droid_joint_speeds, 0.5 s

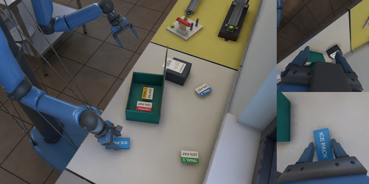R joints 15 -10 99 11 -65 156, 456 -275 872, 43 6 -90, 13 -99 -1, 59. L joints 17 -15 125 14 -83 101, 432 269 1001, 49 -9 -87, 79 47 40, 89. Torso joints 816. Base. Camera 613 -728 1900, -8 59 -81, 99 13 0

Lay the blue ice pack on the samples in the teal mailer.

[0.00, 0.01, -0.08, 0.00, 0.06, -0.02, 0.48, -0.01, 0.01, 0.00, -0.01, 0.00, 0.01, 0.06, -0.001, 0.000, 0.000, 0.000]
